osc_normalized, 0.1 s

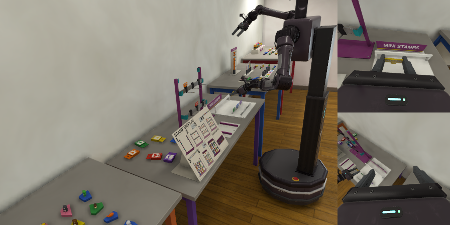R 628 -224 581, 51 54 -66, 75 -66 4, 110. L 457 187 162, 89 5 -45, 8 -100 3, 48. Base. Camera -366 1824 800, 64 -66 -39, -75 -65 -11

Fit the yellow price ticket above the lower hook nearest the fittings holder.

[0.000, 0.002, 0.000, 0.000, 0.000, 0.000, -1.00, 0.058, 0.136, 0.037, 0.038, -0.006, -0.012, 0.13, 0.000, 0.000, 0.000]
